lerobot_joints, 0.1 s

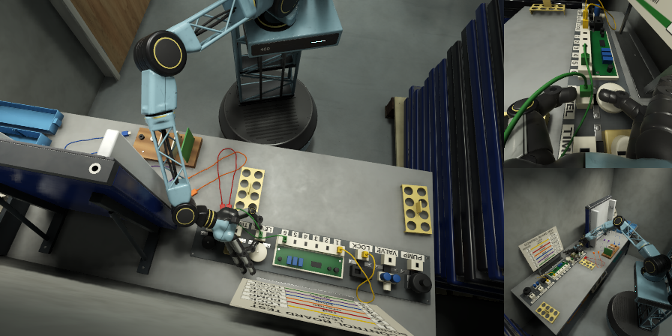R joints 55 75 41 76 22 54 -30, 825 -188 65, 33 80 -50, 93 -38 1, 35, tips 0 -30 158, 30 122 159, 0 28 160, -30 124 157. Torso joints 466. Base. Camera 993 -208 1140, -36 3 -93, 15 99 -3
{"j1.pos": 55.0, "j2.pos": 75.3, "j3.pos": 41.3, "j4.pos": 75.9, "j5.pos": 22.5, "j6.pos": 53.8, "j7.pos": -30.3, "grip.pos": 23, "thumb_x.pos": 0.0, "thumb_y.pos": -30.1, "thumb_z.pos": 157.9, "index_x.pos": 30.3, "index_y.pos": 122.4, "index_z.pos": 159.1, "middle_x.pos": 0.0, "middle_y.pos": 27.9, "middle_z.pos": 159.9, "ring_x.pos": -30.3, "ring_y.pos": 124.1, "ring_z.pos": 157.3, "t1.pos": 466.1, "forward.pos": 0.0, "left.pos": 0.0, "turn_left.pos": 0.0}

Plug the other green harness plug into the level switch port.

{"j1.pos": 55.1, "j2.pos": 75.1, "j3.pos": 41.2, "j4.pos": 76.3, "j5.pos": 22.6, "j6.pos": 53.4, "j7.pos": -30.0, "grip.pos": 22, "thumb_x.pos": 0.0, "thumb_y.pos": -30.3, "thumb_z.pos": 157.5, "index_x.pos": 30.3, "index_y.pos": 125.9, "index_z.pos": 155.5, "middle_x.pos": 0.0, "middle_y.pos": 27.6, "middle_z.pos": 160.3, "ring_x.pos": -30.3, "ring_y.pos": 122.6, "ring_z.pos": 158.9, "t1.pos": 466.1, "forward.pos": 0.0, "left.pos": 0.0, "turn_left.pos": 0.0}
